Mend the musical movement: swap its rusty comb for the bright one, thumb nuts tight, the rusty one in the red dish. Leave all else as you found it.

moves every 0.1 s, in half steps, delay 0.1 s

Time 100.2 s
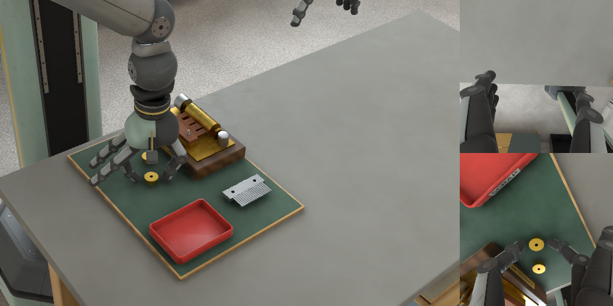C540 R483698467500600500401500484035t500473645i523602630m500526647r477602630e424583450 L565661561500600499419500441126t500576645i523426647m500426647r477426647e555566631

R498434500500522500500t500494500m500507500
R504426516500538500500t500490500m500510500
R515434542500554500500t500488500m500511500
R528452567500562500500t500487500m500512500
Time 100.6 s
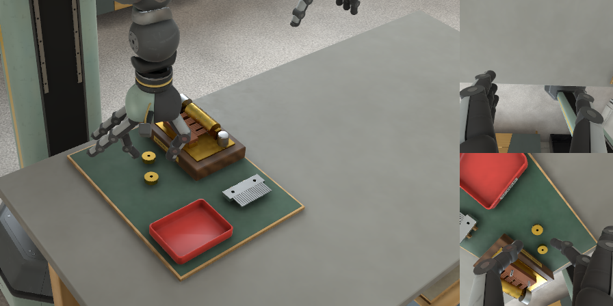C540 R484684469501600500400501506048t500467645i523602630m500533647r477602629e421576450 L565661561500600499419500441126t500576645i523426647m500426647r477426647e555566631

R536478586500558502500t500487500m500512500
R537496588500552502500t500487500m500512500e564510531
R532502576500548500500m500509500
R523504558500540500500
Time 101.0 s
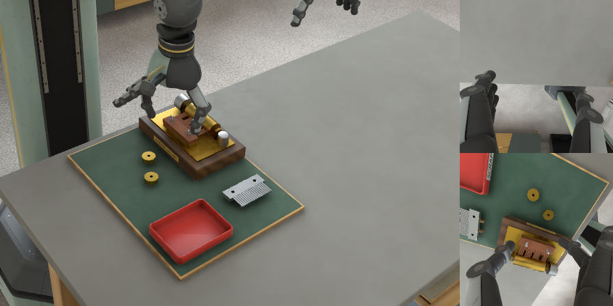C540 R492680487500600500411500546076t500453646i523602630m500546647r477602629e430576455 L565662561500600499419500441126t500576645i523426647m500426647r477426647e555565631

R512508540500526500500
R505508521500512498500
R502502508500504498500
hold
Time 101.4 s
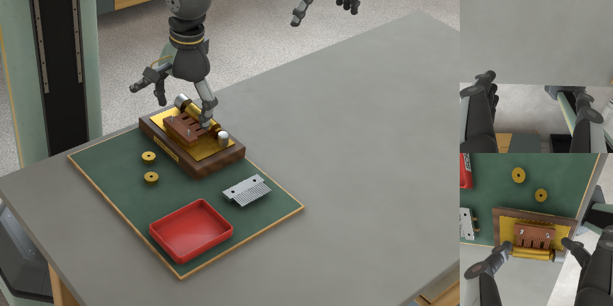C540 R495681494500600500420501560083t500449645i523602630m500550647r477602629e437579459 L565661561500600499419500441126t500576645i523426647m500426647r477426647e555565631

hold
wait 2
R496514499
R496528499
R498530499
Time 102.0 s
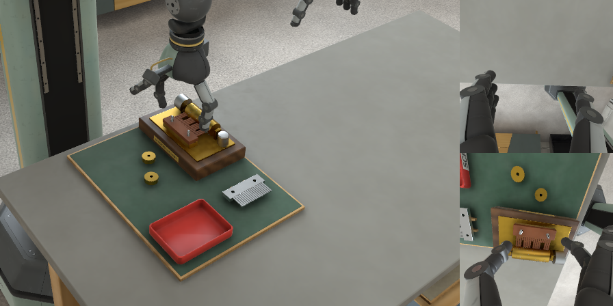C540 R495684494500600500420500560083t500449645i523602630m500550647r477602629e437580459 L565661561500600499419500441126t500576645i523426647m500426647r477426647e555565631

R500524498
R498520500
R496516501
R496510501500500500500
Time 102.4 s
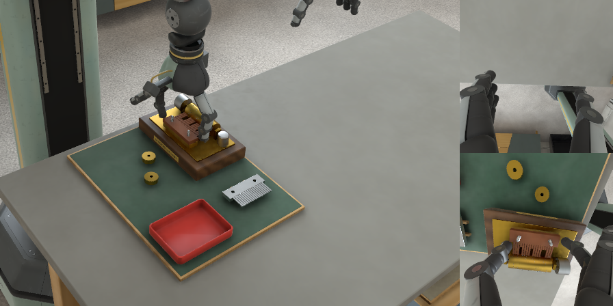C540 R495689494500600500420500560083t500449645i523602630m500550647r477602629e439584458 L565661561500600499419500441126t500576645i523426647m500426647r477426647e555565631

hold
hold
Rt500503500m500499500
Rt500506500m500496500
hold
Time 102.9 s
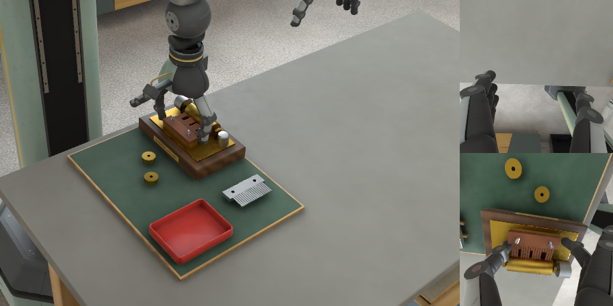C540 R495690494500600500420500560082t500450645i523602630m500550647r477602629e439585458 L565661561500600499419500441126t500576645i523426647m500426647r477426647e555565631

Rt500504500m500496500
Rt500498500m500496500
Rt500500499
Rt500504500i500498502m500492500r500497503
Rt500508499i500494505m500489499r500494505
Rt500508500i500492507r500494505
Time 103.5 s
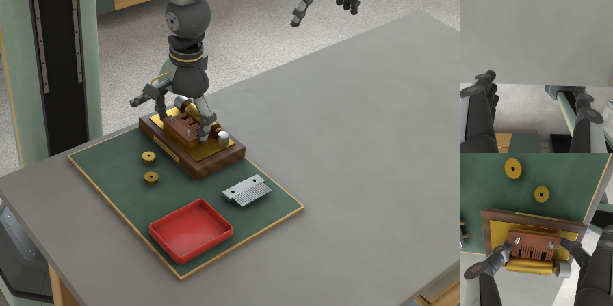C540 R495690494500600500420500560077t500451645i523602630m500546647r477602630e439585458 L565661561500600499419500441126t500576645i523426647m500426647r477426647e555565631

Rt500509500i500493506m500488499r500494505
Rt500509500i500494505r500494505
Ri500494504r500494505
Rr500494504
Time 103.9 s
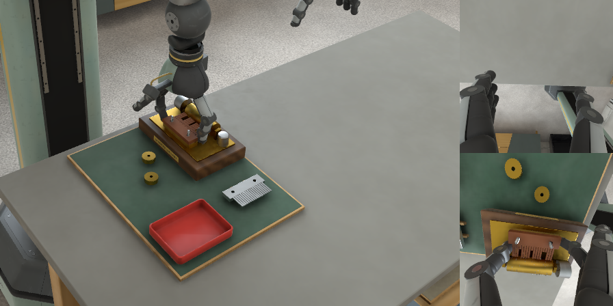C540 R495690494500600500420500560075t500452645i523594636m500545647r477595636e439585458 L565661561500600499419500441126t500576645i523426647m500426647r477426647e555565631

R498496500i500497502
R498486500i500495503
R498474500
R498470499500502500500
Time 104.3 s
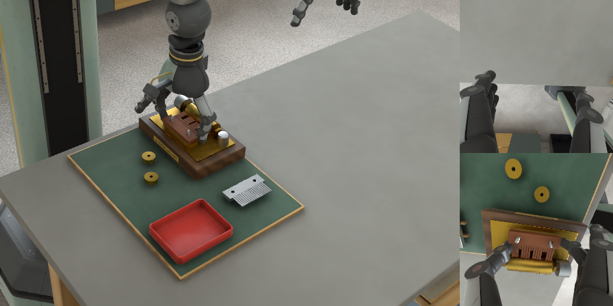C540 R495689494500600500420500560075t500452645i523589640m500545647r477586642e439584458 L565661561500600499419500441126t500576645i523426647m500426647r477426647e555565631

R497468497500506500500i500497502
R499466482500520500500
R502468460500538500500
R504480427500552500500
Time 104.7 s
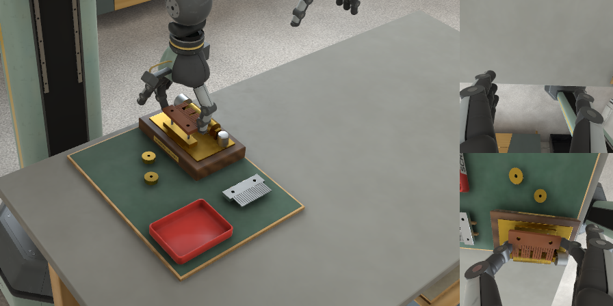C540 R495683492500600500425500566075t500452645i523585642m500545647r477585643e437581458 L565661561500600499419500441126t500576645i523426647m500426647r477426647e555565631

R505494400500562500500i500501499e470508479
R507502383498566500500e475510482
R508502378498568500500e482514486
R509502380498568500500i500498501
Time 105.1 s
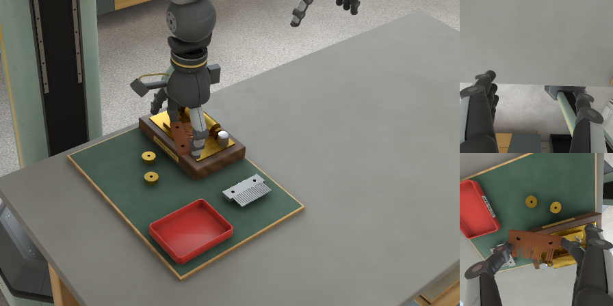C540 R497680472500600500460500592075t500452645i523584643m500545647r477585643e430582453 L565661561500600499419500441126t500576645i523426647m500426647r477426647e555566631

R509502382500568500500
R507502389498564499500
R504506404498556499500
R502514435498538500500
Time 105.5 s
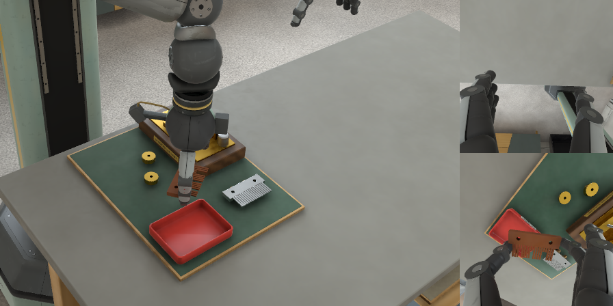C540 R499681447500600500510500599075t500452645i523583643m500545647r477585643e429586451 L565661561500600499419500441126t500576645i523426647m500426647r477426647e555566631

R500520467498518500500
R499514490
hold
hold
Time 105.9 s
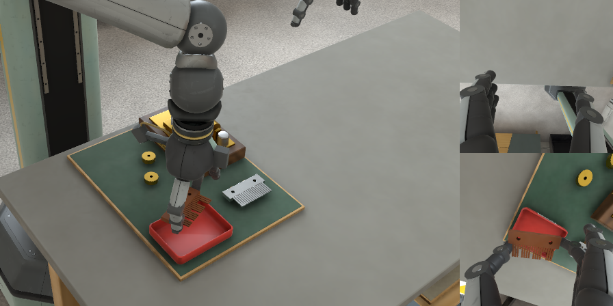C540 R500685437499600500528500596075t500452645i523583643m500545647r477585643e431590452 L565661561500600499419500441126t500576645i523426647m500426647r477426647e555566631

hold
hold
R498500500500468500500
R498502500500432500500
